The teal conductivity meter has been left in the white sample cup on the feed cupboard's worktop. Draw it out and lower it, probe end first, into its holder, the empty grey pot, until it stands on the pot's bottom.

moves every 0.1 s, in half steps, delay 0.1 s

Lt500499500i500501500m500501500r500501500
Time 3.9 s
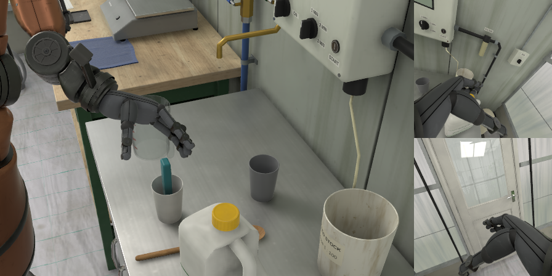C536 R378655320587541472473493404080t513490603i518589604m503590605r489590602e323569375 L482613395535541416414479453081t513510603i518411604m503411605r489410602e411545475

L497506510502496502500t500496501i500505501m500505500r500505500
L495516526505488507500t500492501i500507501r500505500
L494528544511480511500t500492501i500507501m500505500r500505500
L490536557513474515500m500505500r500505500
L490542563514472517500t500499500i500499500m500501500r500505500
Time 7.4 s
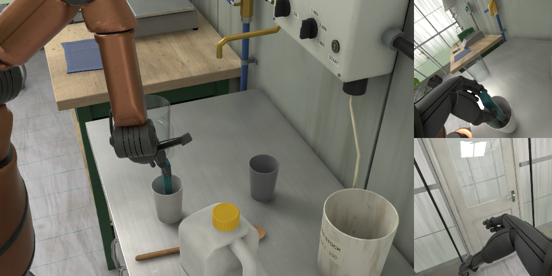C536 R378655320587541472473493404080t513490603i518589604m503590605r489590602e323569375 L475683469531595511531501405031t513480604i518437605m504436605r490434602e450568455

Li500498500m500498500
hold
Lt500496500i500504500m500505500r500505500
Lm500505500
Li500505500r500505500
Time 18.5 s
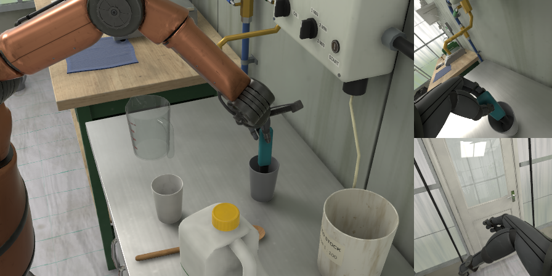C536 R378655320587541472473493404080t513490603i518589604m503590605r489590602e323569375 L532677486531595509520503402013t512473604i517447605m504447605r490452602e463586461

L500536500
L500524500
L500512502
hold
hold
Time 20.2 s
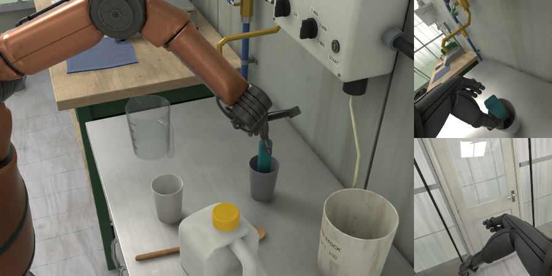C536 R378655320587541472473493404080t513490603i518589604m503590605r489590602e323569375 L530673486530595509519503402067t513500605i517421605m504421605r490421602e459580462

L461420492
L463428492
L470444495
L484470496
hold
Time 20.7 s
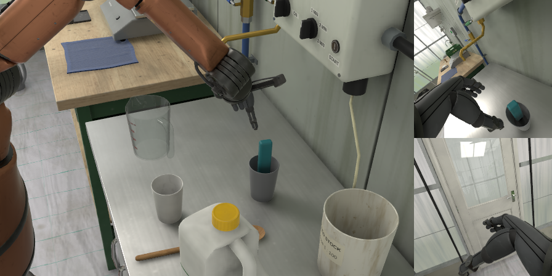C536 R378655320587541472473493404080t513490603i518589604m503590605r489590602e323569375 L521655484531595508519503402068t513501605i517421605m504421605r490421602e449567463

hold
hold
hold
hold
hold
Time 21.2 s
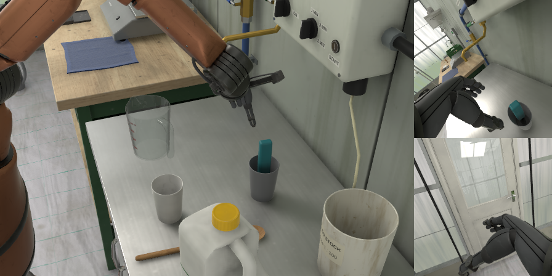C536 R378655320587541472473493404080t513490603i518589604m503590605r489590602e323569375 L521655484530595509519503402068t513501605i517421605m504421605r490421602e449567463

hold
hold
hold
hold
hold
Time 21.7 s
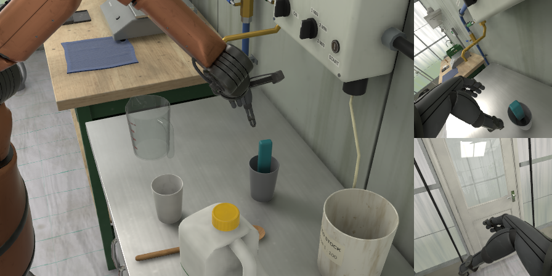C536 R378655320587541472473493404080t513490603i518589604m503590605r489590602e323569375 L521655484530595509519503402068t513501605i517421605m504421605r490421602e449567463

done
